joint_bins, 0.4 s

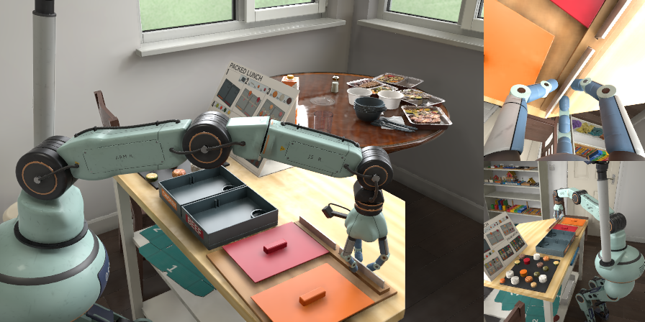R joints 19 61 33 4 76 -39, 641 -221 38, 1 0 -100, 94 33 1, 25, tips 0 -21 147, 18 10 146, -18 10 146. Torso joints 205. Base. Camera 196 -1033 752, 18 88 -45, 98 -20 0

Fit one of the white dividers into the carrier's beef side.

128 128 129 128 127 128 23 128 136 128 125 126 129 131 126 129 128 128 128 128
